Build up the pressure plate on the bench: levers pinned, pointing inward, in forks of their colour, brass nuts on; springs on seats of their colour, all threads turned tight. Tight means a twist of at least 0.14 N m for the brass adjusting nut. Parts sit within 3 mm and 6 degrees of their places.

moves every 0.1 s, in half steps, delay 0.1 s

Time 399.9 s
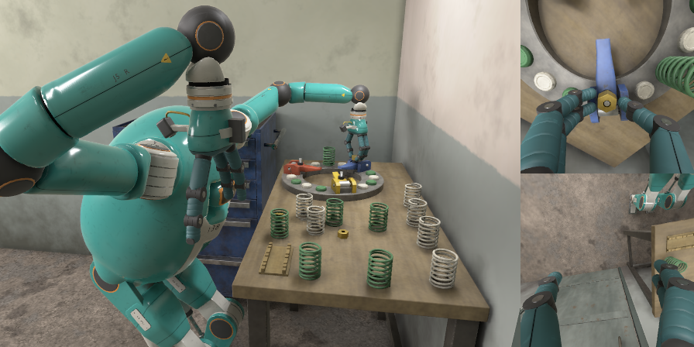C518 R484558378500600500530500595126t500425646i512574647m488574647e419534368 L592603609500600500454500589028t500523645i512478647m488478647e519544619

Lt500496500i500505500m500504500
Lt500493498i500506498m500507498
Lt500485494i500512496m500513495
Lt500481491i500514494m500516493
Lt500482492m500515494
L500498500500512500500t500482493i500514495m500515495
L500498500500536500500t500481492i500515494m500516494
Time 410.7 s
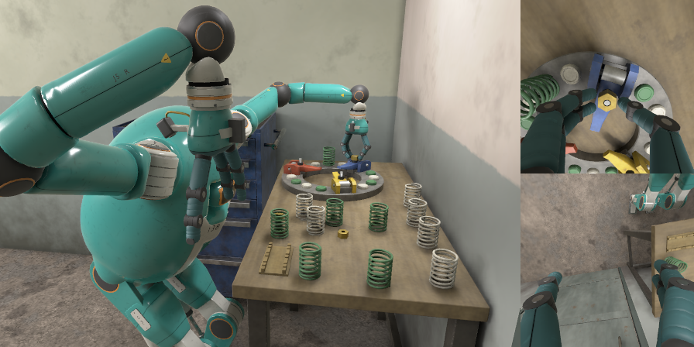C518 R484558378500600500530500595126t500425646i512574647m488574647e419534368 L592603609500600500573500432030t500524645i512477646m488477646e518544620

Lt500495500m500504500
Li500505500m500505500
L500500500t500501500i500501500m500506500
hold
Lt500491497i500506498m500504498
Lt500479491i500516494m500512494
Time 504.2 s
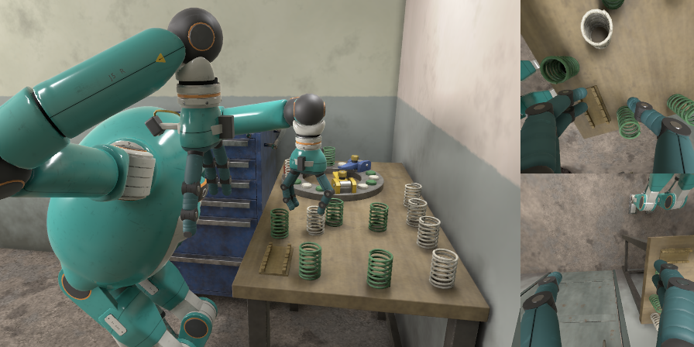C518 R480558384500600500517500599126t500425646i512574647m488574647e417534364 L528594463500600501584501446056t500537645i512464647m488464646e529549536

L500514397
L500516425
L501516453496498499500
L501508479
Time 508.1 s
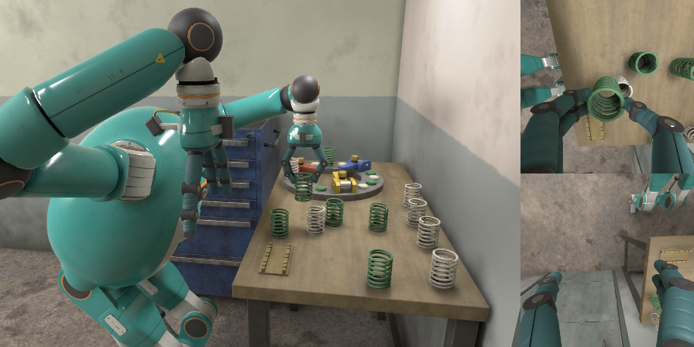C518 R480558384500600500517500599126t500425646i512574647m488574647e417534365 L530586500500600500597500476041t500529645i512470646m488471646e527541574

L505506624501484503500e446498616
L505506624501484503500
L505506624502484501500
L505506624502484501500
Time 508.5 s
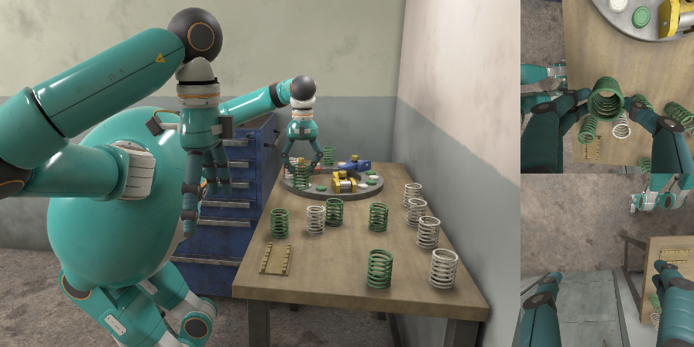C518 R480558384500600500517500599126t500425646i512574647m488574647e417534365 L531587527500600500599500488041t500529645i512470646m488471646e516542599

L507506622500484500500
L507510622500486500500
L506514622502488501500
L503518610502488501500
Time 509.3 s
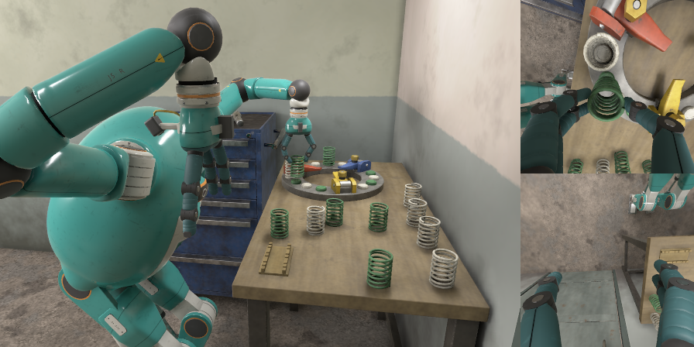C518 R480558384500600500517500598126t500425646i512574647m488574647e417534365 L533595574499600500600501507041t500529645i512470646m488471646e481540627

hold
hold
hold
L497506497
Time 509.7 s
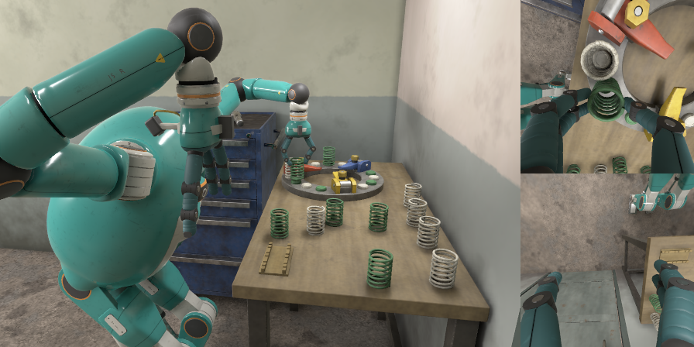C518 R480558384500600500517500599126t500425646i512574647m488574647e417534364 L533597576500600500600500508041t500529645i512470646m488471646e479540627

L495510496499500502500
L496516499
L498518499
L500514500
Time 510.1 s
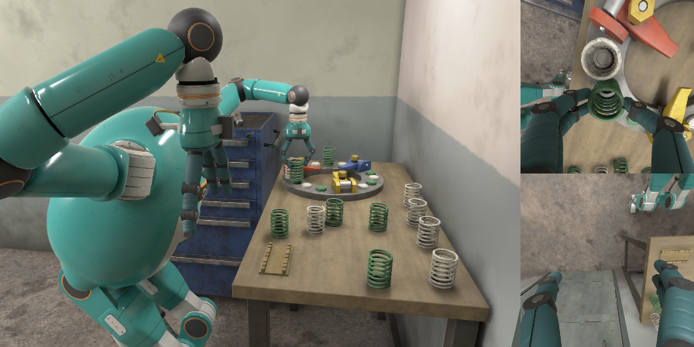C518 R480558384500600500517500599126t500425646i512574647m488574647e417534364 L532599575499600500600501508041t500529645i512470646m488471646e479540627

L502508501
L500504500
hold
hold
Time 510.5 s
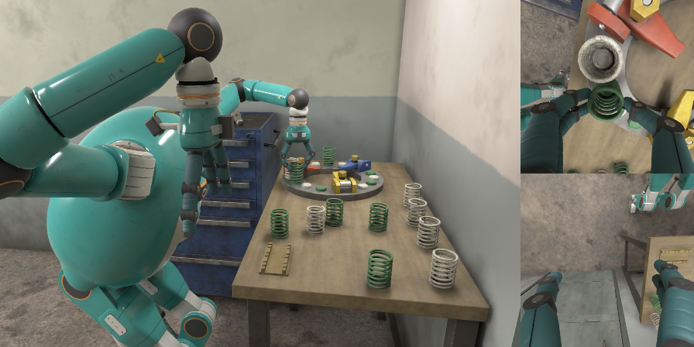C518 R480558384500600500517500599126t500425646i512574647m488574647e417534364 L532602575499600500600501508041t500529645i512470646m488471646e479540627

L500502500t500487497i500511498m500511498
L500504500t500496499i500504499m500504499
L500502500t500501500i500499500m500499500
Lt500502500i500498500m500498500
L500498500t500503500i500497500m500497500
L500492500t500504500i500496500m500496500
L501478498500502500500t500506500i500494500m500494500
L498466489500508500500i500496500
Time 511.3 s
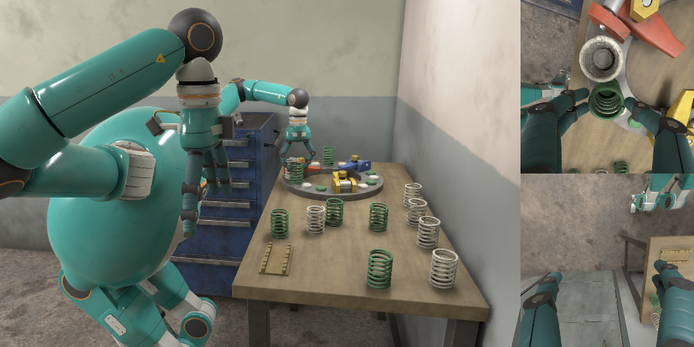C518 R480558384500600500517500599126t500425646i512574647m488574647e417534365 L532600575499600500600501508049t500534645i512466646m488468646e479540627

L490462452500526500500i500498500m500497500
L481468414498544499500
L477480391500554500500
L475492384500560500500e590510448
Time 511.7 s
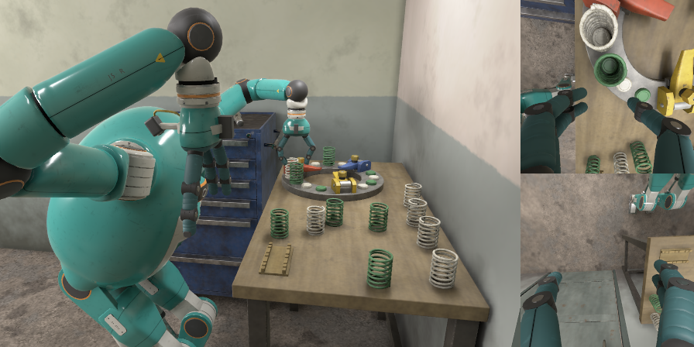C518 R480558384500600500517500599126t500425646i512574647m488574647e417534365 L529593562499600500599501484057t500538645i512464646m488464646e486541625

L474500381500564500500
L472504381498568499500
L472506381497570501500
L474506381500568500500
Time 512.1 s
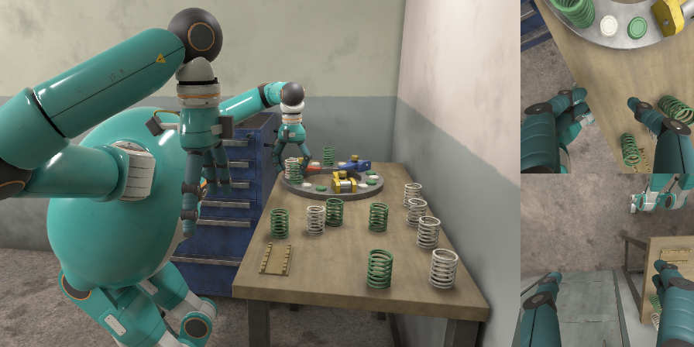C518 R480558384500600500517500599126t500425646i512574647m488574647e417535364 L524593540500600500583501445057t500538645i512464646m488464646e506544611

L476506382498568499500e578514388
L474506381498568499500e565508383
L474508381498566499500e554508379
L473510383499562502500
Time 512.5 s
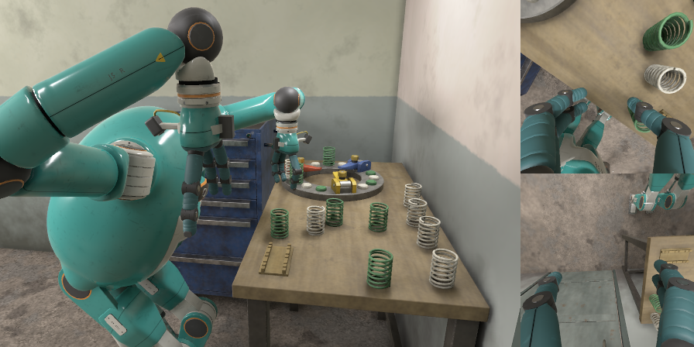C518 R480558384500600500517500599126t500425646i512574647m488574647e417534365 L518594511500600501539501408057t500538645i512464646m488464646e524547587

L476512395497554501500
L479514409498544499500
L484514434498530499500
L490514460498518499500
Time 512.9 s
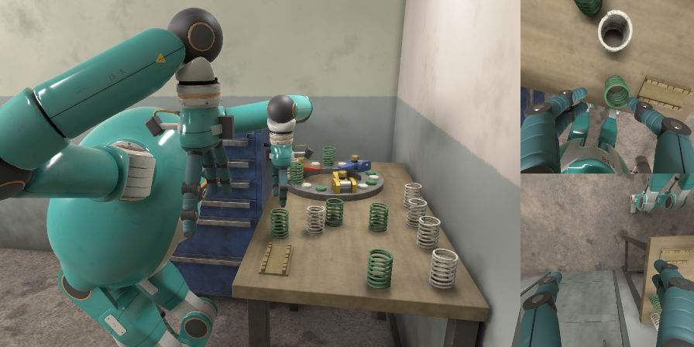C518 R480558384500600500517500599126t500425646i512574647m488574647e417535364 L513597489500600501502501400057t500538645i512464646m488464646e531550562

L496510482498510499500
hold
hold
hold
hold
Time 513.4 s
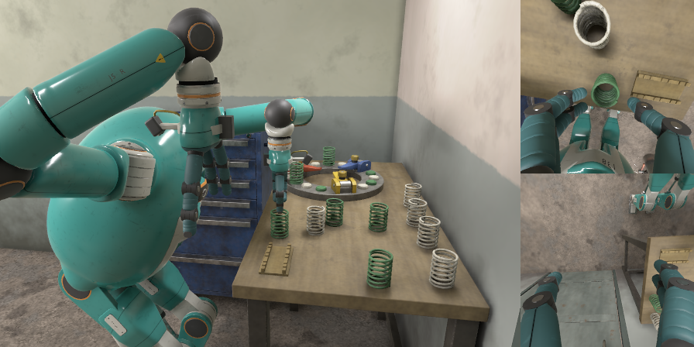C518 R480558384500600500517500599126t500425646i512574647m488574647e417535364 L513599485500600500496500400057t500538645i512464646m488464646e532551557

L499512502
L499526504500498500500t500493499i500505499m500505499
L499534504t500498500i500502500m500502500
L499534502t500490498i500508499m500508499
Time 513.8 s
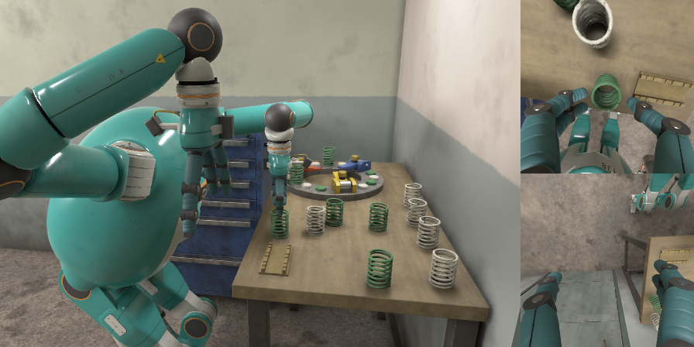C518 R480558384500600500517500599126t500425646i512574647m488574647e417535364 L512602486500600500497500400052t500535645i512465646m488466646e532553557

L498526499t500501501i500500501m500500501
L498518499
L500510500t500504501m500497501
hold
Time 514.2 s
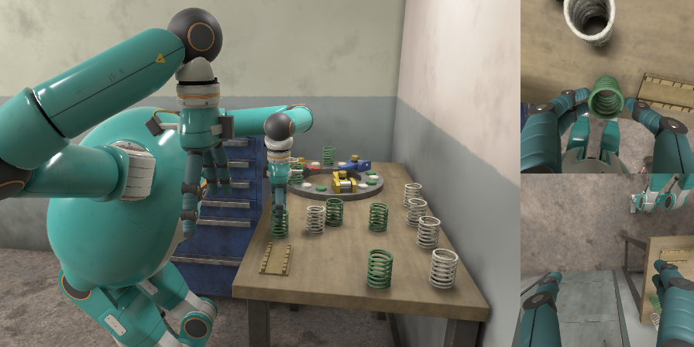C518 R480558384500600500517500598126t500425646i512574647m488574647e417535364 L512608486500600500497500400050t500534646i512467647m488467647e532556557

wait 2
Lt500496500i500505500m500505500
Lt500495500
Lt500495500i500505500m500505500
Li500503499m500502499
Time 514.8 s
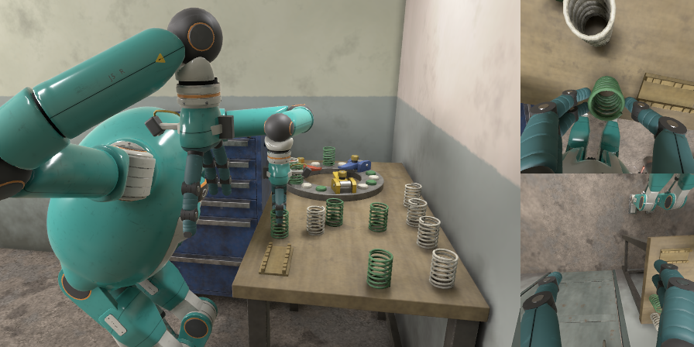C518 R480558384500600500517500599126t500425646i512574647m488574647e417535364 L512608486500600500497500400045t500532646i512470647m488470647e532557558

L500500500t500486496i500512497m500511497
Lt500474491i500520494m500520494
L500496500t500471489i500523493m500522493
L500478504500496500500
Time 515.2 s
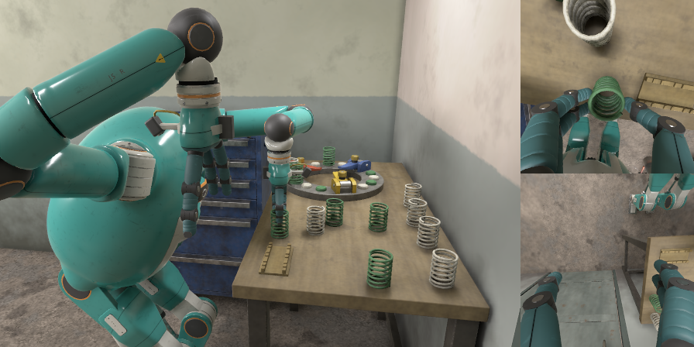C518 R480558384500600500517500599126t500425646i512574647m488574647e417535364 L512608486500600500497500400041t500530645i512471646m488472646e532557558

L503456514500490500500t500475491i500521494m500520494
L510438542500482500500t500477492i500520494m500519495
L518430571500474500500t500478493i500519495m500518496e486456572
L524436595500470500500t500479493i500518495m500517495e478458599
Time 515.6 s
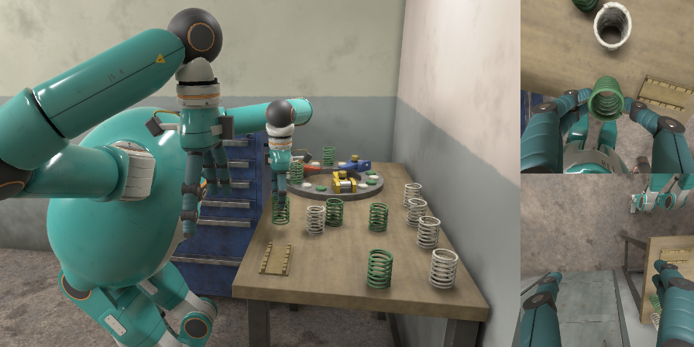C518 R480558384500600500517500599126t500425646i512574647m488574647e417535364 L514598492500600500507500400041t500529645i512471646m488472646e531552562

L526452608500468500500t500479494m500517496e467472611
L527466615502466501500t500480494i500517496m500516496e457482621
L528472618502466501500e445484618
L528474618502464501500t500481494i500516496m500515496e434484612
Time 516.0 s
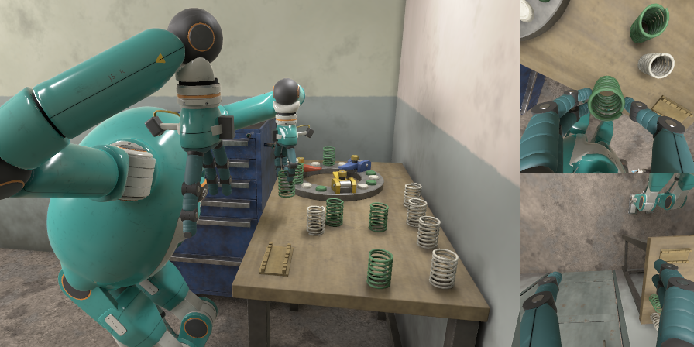C518 R480558384500600500517500599126t500425646i512574647m488574647e417534365 L519589512500600500528500404041t500530645i512471646m488472646e524545586

L528476619502464501500e426490607
L528478619502462501500t500482495e417486597
L530476618502462501500
L528476618502462501500i500515496m500514497
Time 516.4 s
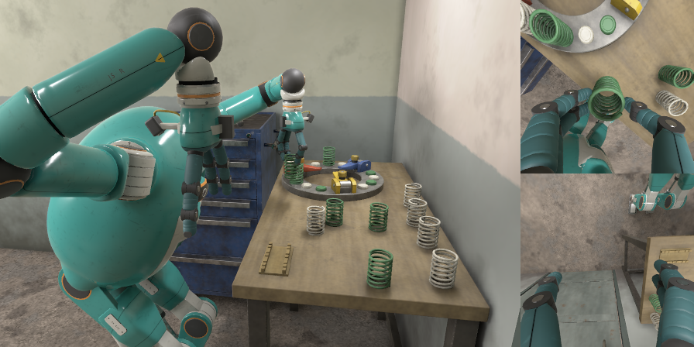C518 R480558384500600500517500599126t500425646i512574647m488574647e417534365 L525583542500600500556500417041t500530645i512471647m488472646e508542609

L528476618501462498500
L528476619501460498500
L530476620502460501500
L530476618502462501500
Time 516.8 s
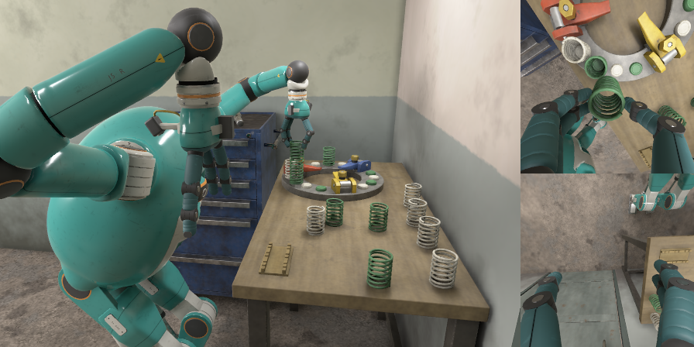C518 R480558384500600500517500599126t500425646i512574647m488574647e417534365 L531579564500600499575500434041t500530645i512471647m488472647e489540623

L528476618502464501500t500483495
L528478618503464499500i500514496
L528480618503464499500m500513497
L528490619502466501500
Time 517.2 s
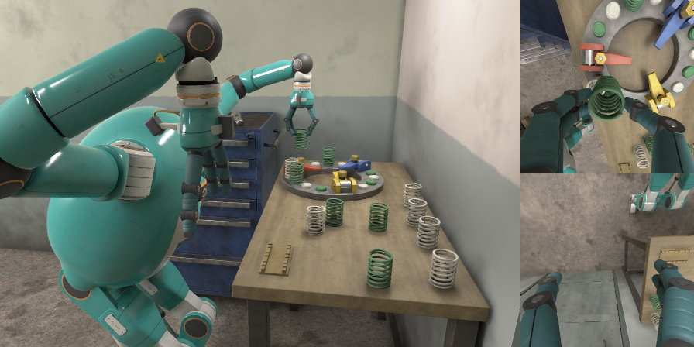C518 R480558384500600500517500599126t500425646i512574647m488574647e417534365 L538573593500600500592500461041t500530645i512471647m488472647e477538628

L527506617502466501500
L525538603503468499500
L521568585501472498500
L513588550500478500500
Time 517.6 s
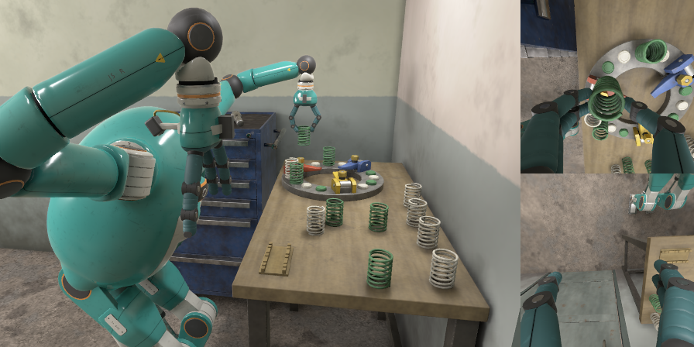C518 R480558384500600500517500599126t500425646i512574647m488574647e417534365 L543578617499600500599501485041t500530645i512471646m488472647e472537629

L506590519502486501500
L501572503503494499500
L498548499501498498500
L498522499
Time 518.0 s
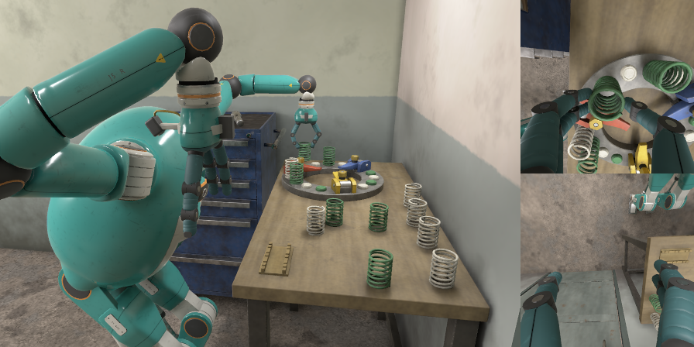C518 R480558384500600500517500599126t500425646i512574647m488574647e417534365 L545595622499600500600501494041t500530645i512471646m488472647e471537629

L501506498
hold
hold
L498508499
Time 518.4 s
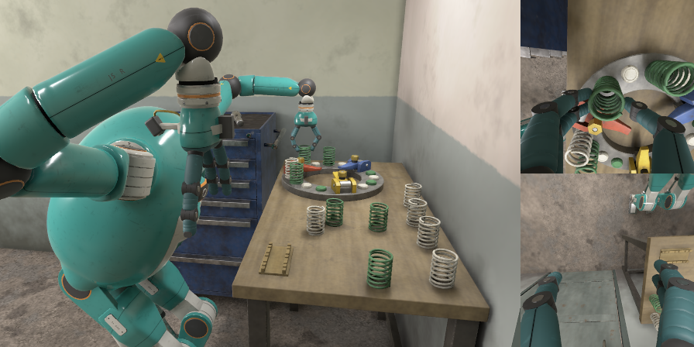C518 R480558384500600500517500599126t500425646i512574647m488574647e417534365 L545597622500600500600500494041t500530645i512471646m488472647e471537629

L498516499497500501500
L498518499
L500514500
L500508500
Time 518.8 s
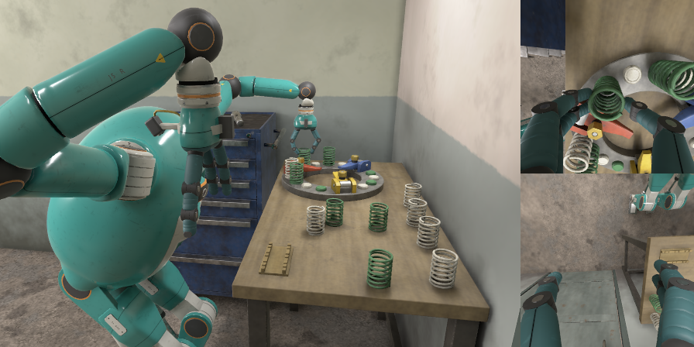C518 R480558384500600500517500599126t500425646i512574647m488574647e417534364 L544600622499600499600501494041t500530645i512471646m488472647e471537629

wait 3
L498500499t500491498i500507498m500507498
Lt500499500i500501500m500501500
L500500500t500502500i500499500m500498500
L500498500t500503500i500497500m500497500
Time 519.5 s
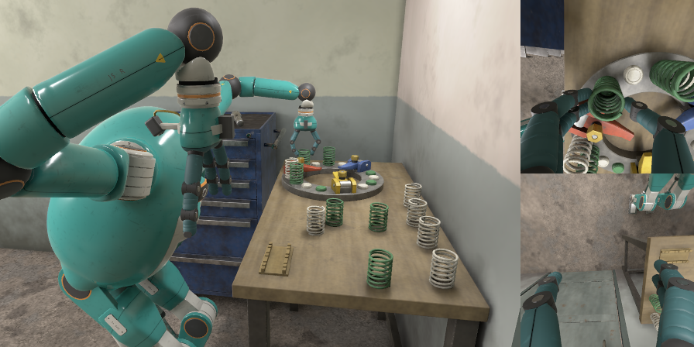C518 R480558384500600500517500599126t500425646i512574647m488574647e417534365 L544601622499600499600501494042t500530645i512471647m488471647e471537629

L500496500t500503500i500496500m500496500
L500490500t500506500i500494500m500494500
L500476500t500504500
L501462492500504500500t500503500
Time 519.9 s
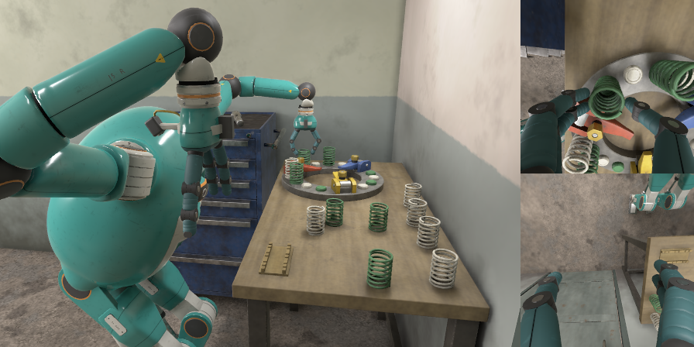C518 R480558384500600500517500599126t500425646i512574647m488574647e417534364 L544600622499600499600501494050t500534645i512467647m488467647e471537629

L498452459500514500500
L497450422500524500500
L494464395500528500500
L495484383500532500500
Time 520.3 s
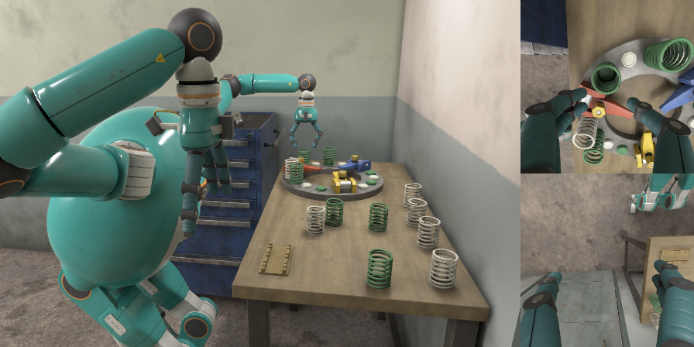C518 R480558384500600500517500599126t500425646i512574647m488574647e417534365 L544590613499600499599501485056t500537645i512464647m488464647e471537629

L495500376500536500500
L493506376500536500500
L493508376500538500500
L495508376498538499500e573524472
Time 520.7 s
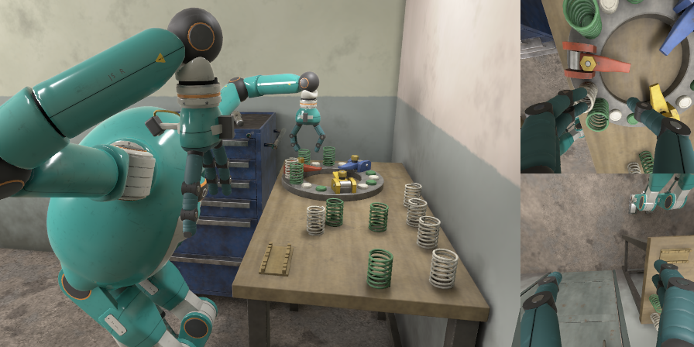C518 R480558384500600500517500599126t500425646i512574647m488574647e417534364 L542589587499600500592501460056t500537645i512464647m488464647e481540627

L495508376498540499500e578524463
L493508378500540500500e584526453
L493510376499540502500e589526439
L493510376497540501500e586524430
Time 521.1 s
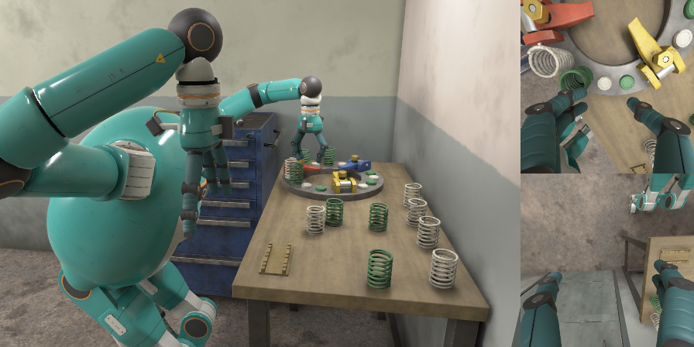C518 R480558384500600500517500599126t500425646i512574647m488574647e417534365 L541591560500600501576500435056t500537645i512464647m488464647e498546619

L493508376498540499500e583524422
L493508378498538499500e578520412
L494508378498538499500e570516405
L494510378500538500500e563514395
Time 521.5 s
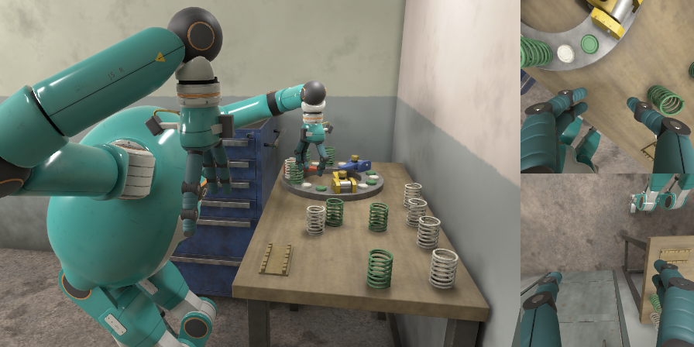C518 R480558384500600500517500599126t500425646i512574647m488574647e417534365 L540592533500600500553500415056t500537645i512464647m488464647e516551602

L493508376498536499500e553510394
L493510378498534499500e539490395
L495516389500528500500e529490400
L495514404498524499500e519494415
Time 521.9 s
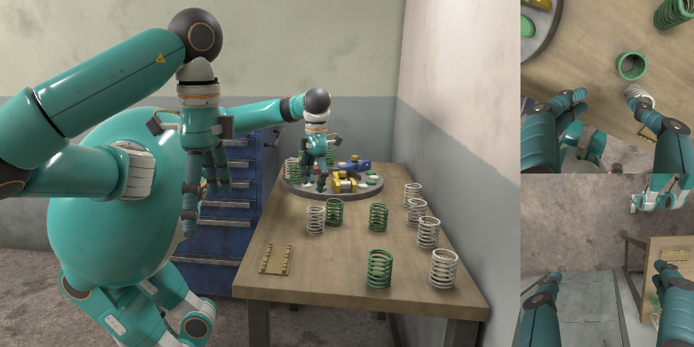C518 R480558384500600500517500599126t500425646i512574647m488574647e417535364 L539594509500600500531500405056t500537645i512464647m488464647e528552578

L496516432498518499500e512508440
L498516459498510499500e507508460
L501510481498504499500e503508480
Le501504498
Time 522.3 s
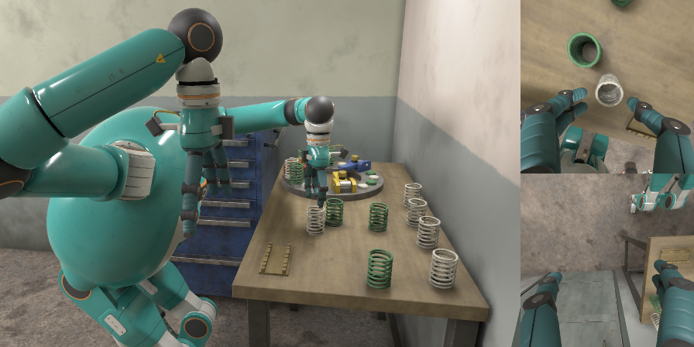C518 R480558384500600500517500599126t500425646i512574647m488574647e417534364 L538598490500600500515500401056t500537645i512464647m488464647e531552564

hold
L500500500500500500500
hold
L500502500
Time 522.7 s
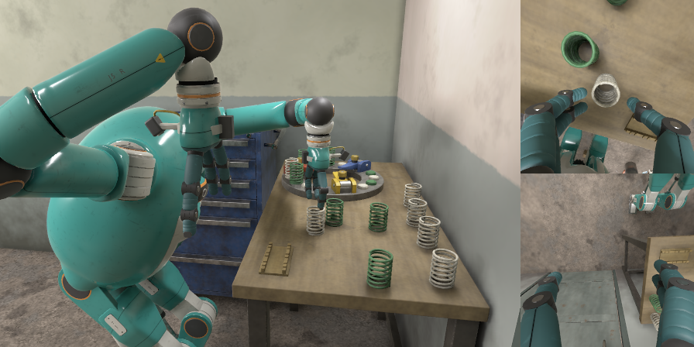C518 R480558384500600500517500599126t500425646i512574647m488574647e417534365 L538598490500600500514500401056t500537645i512464647m488464647e531553563

L497512501t500494499i500505499m500505499
L497524503t500498500i500502500m500502500
L499532504t500491499i500507499m500507499
L499534502t500501500i500500501m500500501
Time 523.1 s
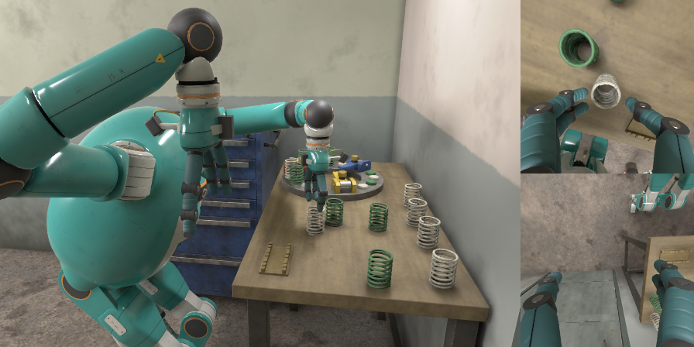C518 R480558384500600500517500599126t500425646i512574647m488574647e417534364 L537601490500600500514500401051t500534645i512466646m488466646e531554563

L500528500500502500500i500499500m500499500
L500520500t500504501
L500510500
hold
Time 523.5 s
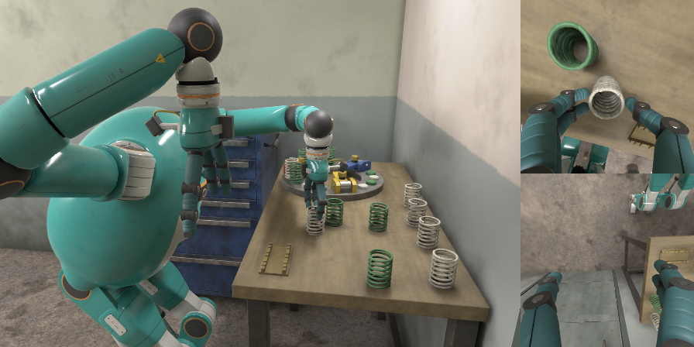C518 R480558384500600500517500599126t500425646i512574647m488574647e417534364 L537607490500600500513500401051t500534645i512466647m488467647e531558564

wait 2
Lt500495500i500505500m500505500
hold
Lt500495500
Lt500499500i500501500m500501500
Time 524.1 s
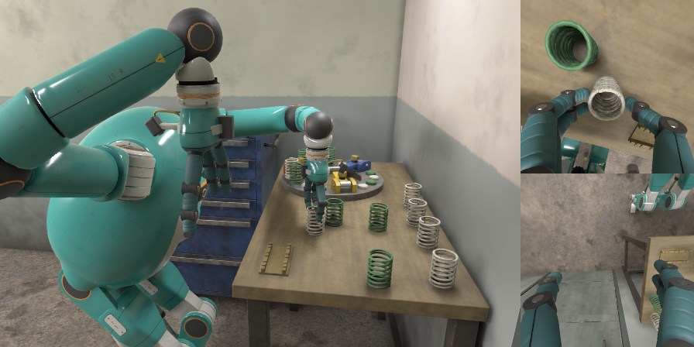C518 R480558384500600500517500599126t500425646i512574647m488574647e417534364 L537608490500600500513500401047t500532646i512468646m488469646e532558564

Lt500487496i500509498m500509498
Lt500474491i500519495m500519495
Lt500468486i500525492m500524492
Lt500471489i500523493m500523493
L500488500500494500500t500473490
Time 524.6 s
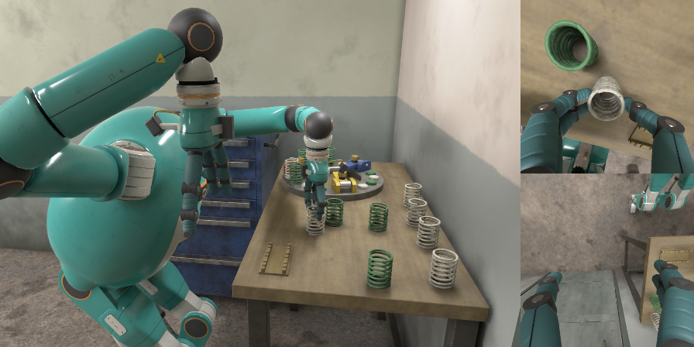C518 R480558384500600500517500599126t500425646i512574647m488574647e417534364 L537608490500600500513500401041t500529645i512470646m488471646e532558564

L500470500500486500500t500475491i500522494m500521494
L500442506500472500500t500476492i500521494
L500414517500456500500t500477493i500520495m500520495
L502402535500444500500t500478493m500519495
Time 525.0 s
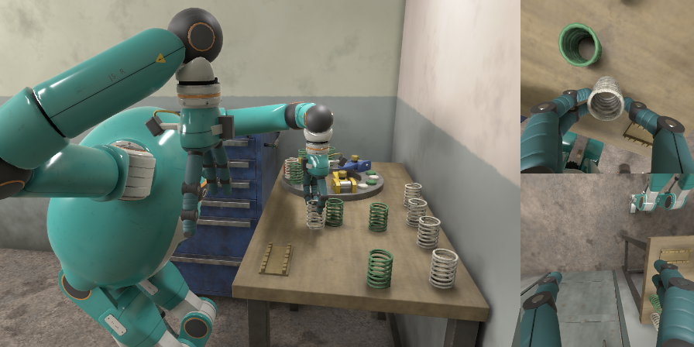C518 R480558384500600500517500599126t500425646i512574647m488574647e417534364 L537601491500600500524500403040t500528645i512470646m488471646e531554564

L503408561500436500500t500478493i500519495m500518495e477424551
L504432587502430501500t500478493i500518495e469434576
L504462604500428500500t500479494i500517496m500516496e464466595
L504494615500426500500t500480494e458490606
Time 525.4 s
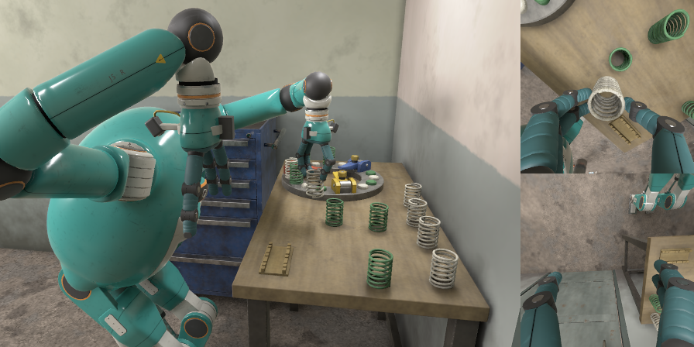C518 R480558384500600500517500599126t500425646i512574647m488574647e417534365 L538583503500600500565500424041t500529645i512471646m488471646e527541575

L505516617502424501500i500516496e452502606
L504526615502424501500t500481494m500515496e445506601
L505528613500426500500i500515496e436504596
L504528615500428500500
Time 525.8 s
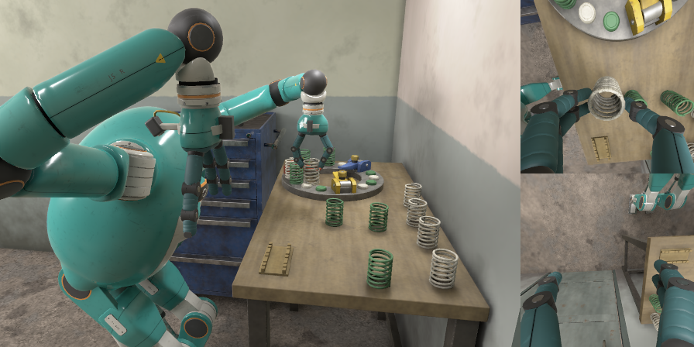C518 R480558384500600500517500599126t500425646i512574647m488574647e417534365 L539585528500600500596500471041t500529645i512471646m488471646e516540598

L504530615501430503500
L503530606502438501500
L503530593500448500500
L502528574500460500500
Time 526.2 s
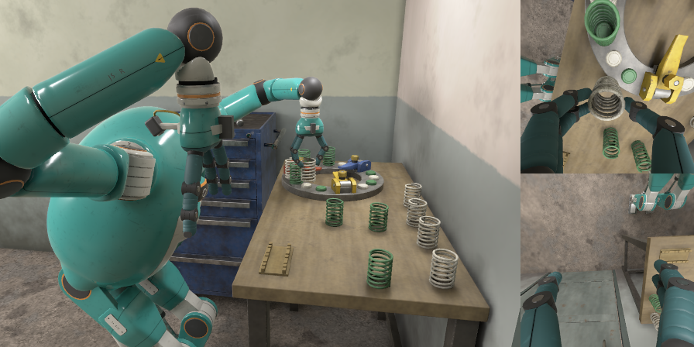C518 R480558384500600500517500599126t500425646i512574647m488574647e417534365 L539590550500600500598501518041t500529645i512471646m488471646e501541615

L503524550500474500500
L501516526502486501500
hold
hold
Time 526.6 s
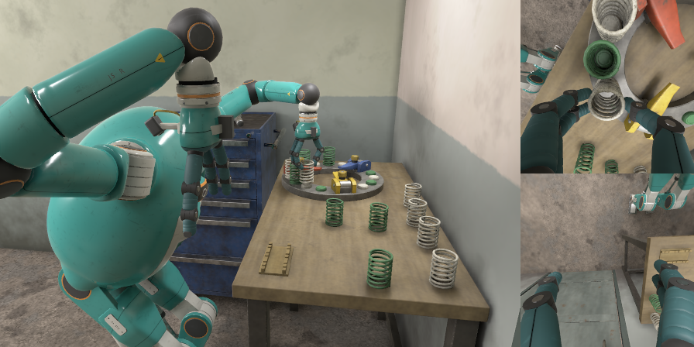C518 R480558384500600500517500598126t500425646i512574647m488574647e417534365 L540597564500600500590501544041t500529645i512471646m488471646e492542622

hold
L501510498
L503522499498502499500
L503522499
